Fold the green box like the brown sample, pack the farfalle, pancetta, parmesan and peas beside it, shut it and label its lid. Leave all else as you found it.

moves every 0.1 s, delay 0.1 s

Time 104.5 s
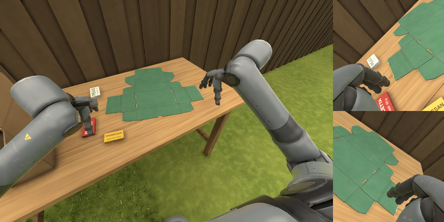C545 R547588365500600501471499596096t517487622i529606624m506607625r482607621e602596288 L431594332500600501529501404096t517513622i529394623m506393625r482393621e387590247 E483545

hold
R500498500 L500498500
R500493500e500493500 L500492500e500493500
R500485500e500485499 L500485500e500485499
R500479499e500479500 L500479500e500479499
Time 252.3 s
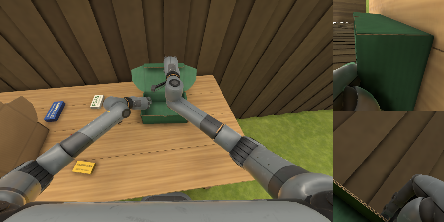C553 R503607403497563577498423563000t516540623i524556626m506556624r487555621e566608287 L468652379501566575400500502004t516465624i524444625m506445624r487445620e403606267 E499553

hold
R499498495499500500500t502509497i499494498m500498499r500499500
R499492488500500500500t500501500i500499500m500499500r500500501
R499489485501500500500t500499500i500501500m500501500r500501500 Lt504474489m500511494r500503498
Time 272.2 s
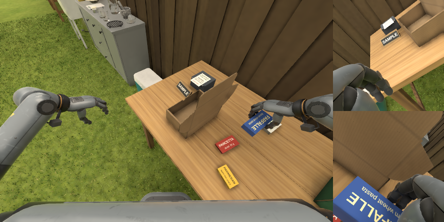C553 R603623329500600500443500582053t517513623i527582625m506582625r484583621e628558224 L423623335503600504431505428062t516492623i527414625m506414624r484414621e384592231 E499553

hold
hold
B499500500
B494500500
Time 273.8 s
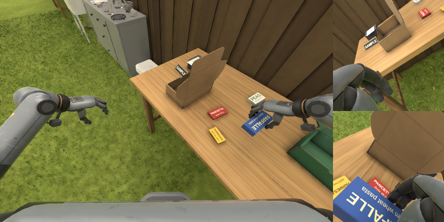C553 R603623329500600500443500582053t517513623i527582625m506582625r484583621e628558227 L423623335503600504431505428062t516492623i527414625m506414624r484414621e384592235 E499553

B428500500
B428500500
B428500500
B429500500
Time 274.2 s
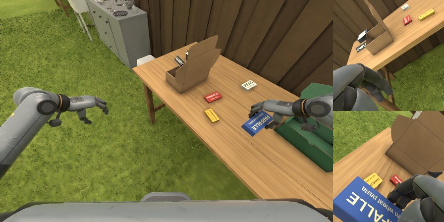C553 R603623329500600500443500582053t517513623i527582625m506582625r484583621e628558228 L423623335503600504431505428062t516492623i527414625m506414624r484414621e384592235 E499553

B431500500
B434500500
B437500500
B441500500
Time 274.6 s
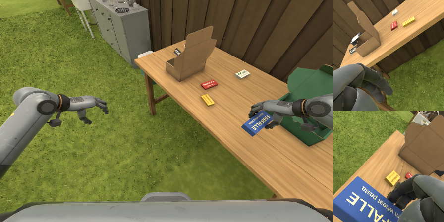C553 R603623329500600500443500582053t517513623i527582625m506582625r484583621e628558224 L423623335503600504431505428062t516492623i527414625m506414624r484414621e384592232 E499553

B445500500
B450500500
B457500500
B463500500
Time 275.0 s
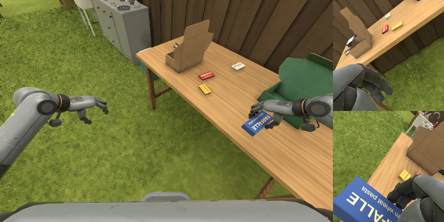C553 R603623330500600500443500582053t517513623i527582625m506582625r484583621e628558227 L423623335503600504431505428062t516492623i527414625m506414624r484414621e384592234 E499553

B470500500
B477500500
B484500500
B492500500
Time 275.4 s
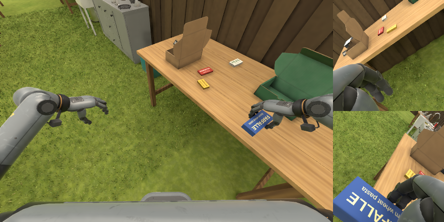C553 R603623329500600500443500582053t517513623i527582625m506582625r484583621e628558225 L423623335503600504431505428062t516492623i527414625m506414624r484414621e384592232 E499553

B499500498
B507500491
B514499481
B521499470
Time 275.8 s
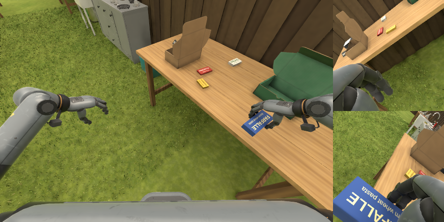C553 R603623329501600500443500582053t517513623i527582625m506582625r484583621e628558225 L423623335503600504431505428062t516492623i527414625m506414624r484414621e384592229 E499553

R501501501 B527499462
R502501500500501501500 L502500502 B533498455
B539498447
B544497440
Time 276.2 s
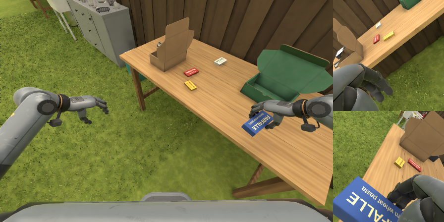C553 R603623329500600500444500583053t517513623i527582625m506582625r484583621e628558224 L424623335504600504431505428062t516492623i527414625m506414624r484414621e384592232 E499553

B549497435
B553496430
R501500500 B556496426
L501500501 B558495423
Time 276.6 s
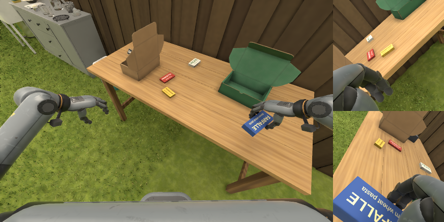C553 R603623329500600500444500583053t517513623i527582625m506582625r484583621e628558224 L424623335504600504431505428062t516492623i527414625m506414624r484414621e384592225 E499553

B560495421
B561495421
L501500500 B561495421
B560495422
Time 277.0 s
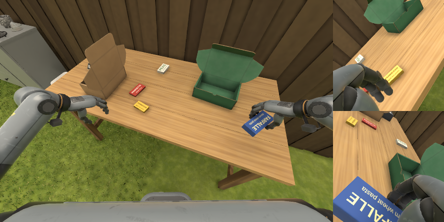C553 R603623329500600500444500583053t517513623i527582625m506582625r484583621e628558223 L424623335503600504431505428062t516492623i527414625m506414624r484414621e384592232 E499553

B558495424
B555496428
Rt499510500i500494500m500495499r499499500 B552496432
B548496437
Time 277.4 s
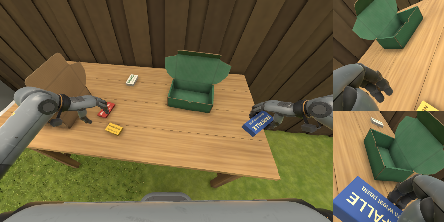C553 R603623329500600500444500583053t517513623i527582625m506582625r484583621e628558223 L424623335503600504431505428062t516492623i527414625m506414624r484414621e384592231 E499553

B543497443
Rt501511499i501495500r499499500 B537497452
R500499499 L500499498 B532498460
R499499499 L499499497 B526498468
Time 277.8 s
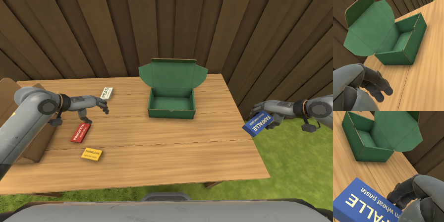C553 R603624329500600500444500583053t516512624i527582625m506582624r484583621e627558223 L424623335503600504431505428062t516492623i527414625m506414624r484414621e384592228 E499553

B519499479
R499499499 B511499487
R498498499 L499499498 B504499495
hold
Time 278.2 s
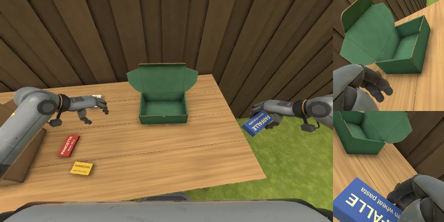C553 R603623329500600500444500583053t516512624i527582625m506582624r484583621e628558223 L423623334503600504431505428062t516492623i527414625m506414624r484414621e384592231 E499553

L499499498
hold
hold
hold
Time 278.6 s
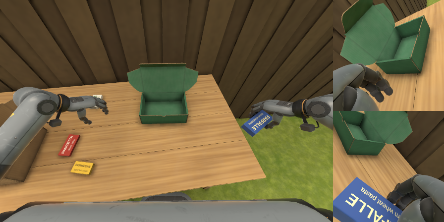C553 R603623329500600500444500583053t516512624i527582625m506582624r484583621e628558223 L423623335503600504431505428062t516492623i527414625m506414624r484414621e384592231 E499553

Rt502510499i501495500r499499500
hold
hold
hold
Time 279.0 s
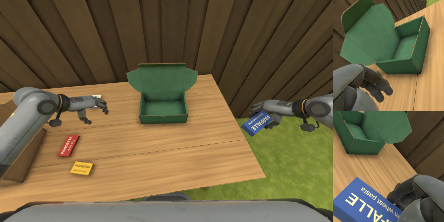C553 R603623329500600500444500583053t517512624i527582625m506582624r484583621e628558224 L423623335503600504431505428062t516492623i527414625m506414624r484414621e384592231 E499553

R479499508500495500500 B500500500
R457498516500489500500
R448497520500487500500
R448498519500488500500
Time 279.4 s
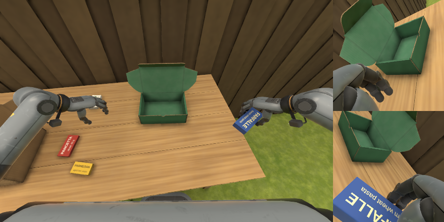C553 R586623335500600499432501573053t517512624i527582625m506582624r484583621e629554234 L423623335503600504431505428062t516492623i527414625m506414624r484414621e384592231 E499553

R449498518501488500500e499519535 Le500500500
R450497518501487501500e495539534
R448498519500487501500
R448498519500487500500
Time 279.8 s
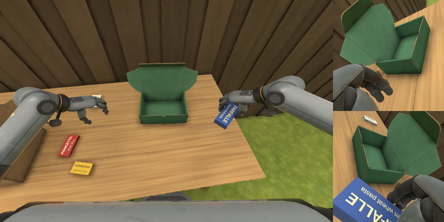C553 R567623343500600499421500561053t517512624i527582625m506582624r484583621e627566251 L423623335503600504431505428062t516492623i527414625m506414624r484414621e383592232 E499553

R448499519501487500500
R448499518501487501500
R449499518503488500500
R449500517506488499500
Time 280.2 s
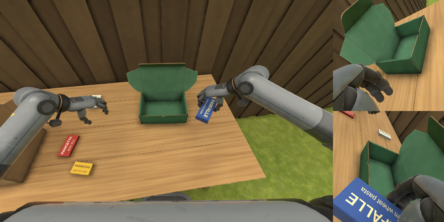C553 R542622351501600502410500543053t517512624i527582625m506582624r484583621e618578269 L423623335503600504431505428062t516492623i527414625m506414624r484414621e384592231 E499553

R449501516509488499500
R449501516510488499500
R450502516510488498500
R450502516511488498500
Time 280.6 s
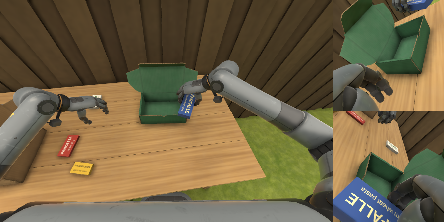C553 R522623358502599514404498528053t517512624i527582625m506582624r484583621e606585283 L423623335503600504431505428062t516492623i527414625m506414624r484414621e384592231 E499553

R450503517511488499500t500511499i501495499r499499500
R450503517510488499500
R450504516510488498500
R451505516510488498500
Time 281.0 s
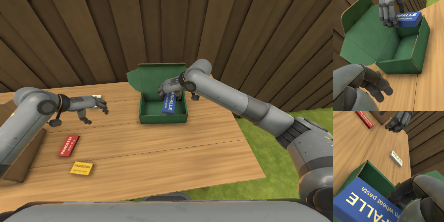C553 R500625366501596529400499509053t517512624i527582624m506582624r484583621e591588294 L423623335503600504431505428062t516492623i527414625m506414624r484414621e384592231 E499553

R457510514509489499500
R466514512508491500500
R482510507
R495503502502499500500
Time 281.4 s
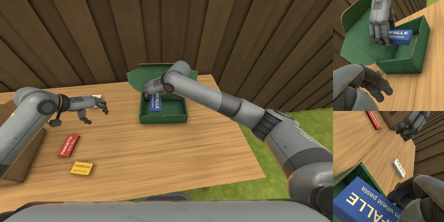C553 R485629371499592539400500497053t517513624i527582624m506582624r484583621e579588300 L423623335503600504431505428062t516492623i527414625m506414624r484414621e384592231 E499553

hold
hold
hold
hold
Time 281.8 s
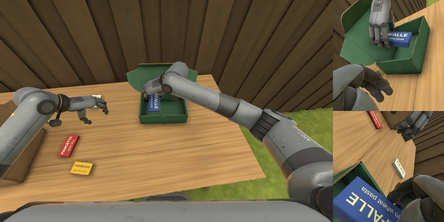C553 R485629371499592539400500497053t517513624i527582624m506582624r484583621e579589300 L423623335503600504431505428062t516492623i527414625m506414624r484414621e384592231 E499553

R501517501496500500500t500510499i501495500r499499500
R501534501492500500500i501495500r499499500
R500541501490500500500i501495500r499499500
R500539502489501500500i501495500r499499500
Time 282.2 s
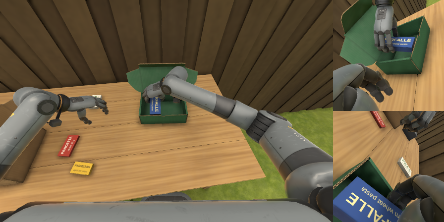C553 R486644371499596528400500497053t517512624i527582625m506582624r484583621e575591300 L423623335503600504431505428062t516492623i527414625m506414624r484414621e384592231 E499553

R500532502487501500500i501495500r499499500
R500525502485500499500i501495500r499499500
R500521503484500499500i501495500r499499500
R500518503485500500500i501495500r499499500
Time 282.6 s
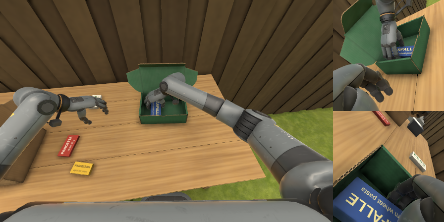C553 R486655372500600506400500497053t517512624i527582625m506582624r484583621e564590303 L423623335503600504431505428062t516492623i527414625m506414624r484414621e384592231 E499553

R500511501490500500500i501495500r499499500
Ri501495500r499499500
Ri501495500r499499500
Ri501495500r499499500
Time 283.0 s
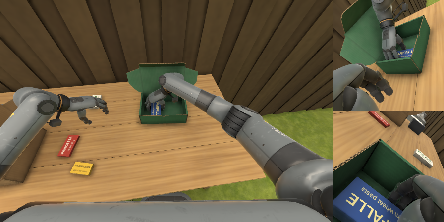C553 R486657372500600500400500497053t517512624i527582625m506582624r484583621e558589304 L423623335503600504431505428062t516492623i527414625m506414624r484414621e384592231 E499553

Ri501495500r499499500
R500500500i501495500r499499500
Ri501495500r499499500
Ri501495499r499499500
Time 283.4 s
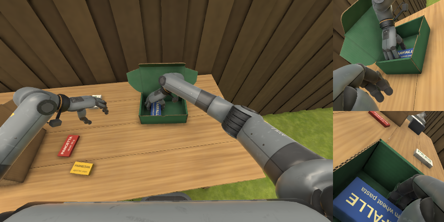C553 R486657372500600500400500497053t517512624i527582625m506582624r484583621e558589304 L423623335503600504431505428062t516492623i527414625m506414624r484414621e384592231 E499553

Ri501495499r499499500
Ri501495500r499499500
R500500500t500505500i500498501m500498500r499500500
Rt500501500i500500501m500500501
Rt500499500i500501500m500501500r500501500
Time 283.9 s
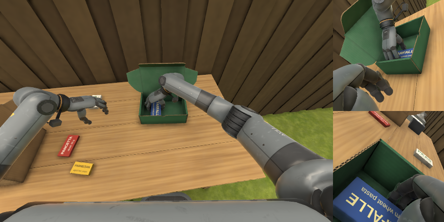C553 R486657372500600500400500497054t517512624i527583625m506582625r484583621e558589304 L423623335503600504431505428062t516492623i527414625m506414624r484414621e384592231 E499553

Rt500498500i500501500m500501500r500502500
Rt500498500i500502499m500502499r500503500
Rt500497500i500503500m500503500r500503500
Rt500493500i501507500m500507500r499507500
Ri501505500r500505500
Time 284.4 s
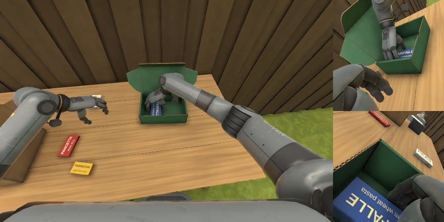C553 R486657372500600500400500497063t516507624i527587625m506587625r484587621e558589304 L423623335503600504431505428062t516492623i527414625m506414624r484414621e384592231 E499553

hold
Rm500501500
R500496500503500500500
R500489499509500500500
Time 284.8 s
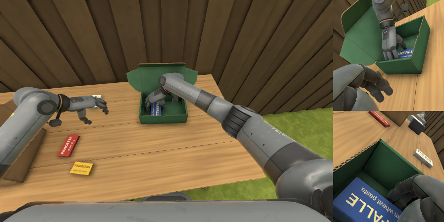C553 R486656372500600502400500497071t516503624i527590625m506591625r484590621e559589304 L423623335503600504431505428062t516492623i527414625m506414624r484414621e384592231 E499553

R501483497513500500500
R501481496515500501500
R500477497514500501500e527500494
R500472498513500501500
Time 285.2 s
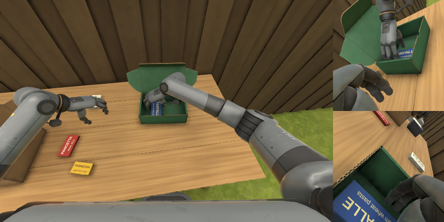C553 R486646372499597525400500497071t516503624i527590625m506591625r484591621e571591301 L423623335503600504431505428062t516492623i527414625m506414624r484414621e384592231 E499553

R500466499513500500500
R500463498512500500500
R505468496508501501500 L496499502500496500500t500502500i500499500m500499500r500499500
R514483494502503501500 L488499507499488500500
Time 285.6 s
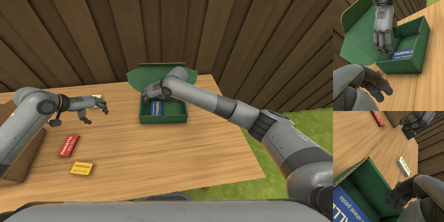C553 R486633371499592538400500498071t516503624i527590625m506591625r484591621e580589300 L423623335503600504432505427062t516492623i527414625m506414624r484414621e384592231 E499553

R520495493498505501500 L482500511499483500500t501503500i500498500m500497500r500497500
R522498493497505501500 L480500512499482501500i500498500
R522498492497505501500t501502500m500499500r500499500 L480500511499481501500t500503500i500497500m500497500r500497500
R522498491497506502500t501506500i500497500m500498500 L480499511500481501500t500502500
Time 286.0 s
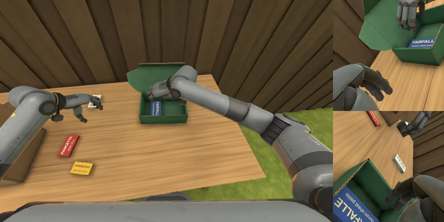C553 R495631367500594535400498505071t516503624i527590625m506591625r484590621e588589295 L414623340502600503454503411068t517495623i527412625m506411624r484411621e384593231 E499553

R521498491497506502500t500501500i500500499m500499500 L480499511500481501500t500502500i500498500m500498500r500498500
R522498492498505501500t500499500i500500499 L480500512499481500500
R522498492498505501500i500501500 L481500512499482500500t500502500i500498500m500498500r500498500
R521499492497505501500 L481500511499482501500t500502500i500498500
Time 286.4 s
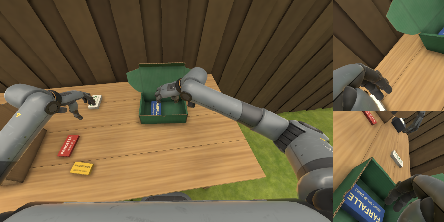C553 R505630364500595532401496514068t517505624i527589624m506589625r484590621e596590289 L405623345502600502481502402071t517497624i528409625m506409624r483409621e385595233 E499553

R521498492497506501500 L482499509499481501500t500503500i500497500m500497500r500497500
R522498491497506501500 L482500508499481501500
R517498494498504501500 L487500506500486501500
R508499497 L494500503
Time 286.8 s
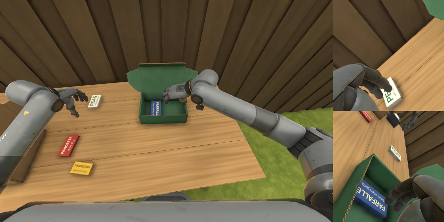C553 R514629360501596529402494522069t517504624i527589625m506589625r484590621e602589284 L398623349500600501508501400077t517500624i528407625m506406624r483406621e386596237 E499553

L498500501500499500500
L499500500500500500500
hold
hold
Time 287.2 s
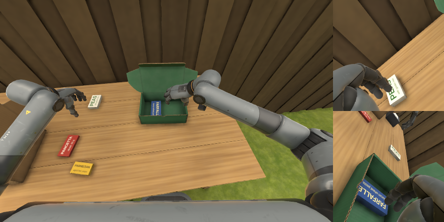C553 R514629360501596528402495522069t517504624i527589625m506589625r484590621e603589283 L398623349501600501508501400077t517500624i528407625m506406624r483406621e387596237 E499553

R510499496498503501500r500499500 L494500502500492500500t500501500i500499500m500499500r500499500
R518499493497505501500 L487500504499484500500t500503500i500498500m500498500r500498500
R522498492498505501500 L485500504499482501500i500498500
R522498492498505501500 L486501503499482501500
